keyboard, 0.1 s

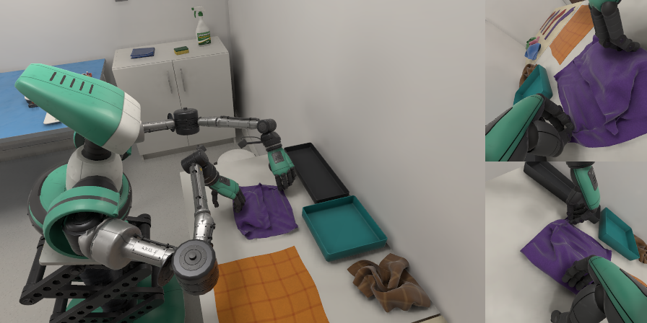R -97 768 730, -14 99 -2, 98 14 10, 48, tips 15 15 124, 21 78 125, 4 78 125, -13 79 122, -28 81 109. L 96 777 821, 17 98 1, -23 3 97, 0, tips 15 -49 120, 22 -57 126, 4 -52 123, -13 -51 122, -27 -52 110. Base. Camera 802, -3 63 78, 100 5 0

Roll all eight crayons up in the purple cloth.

R> f2
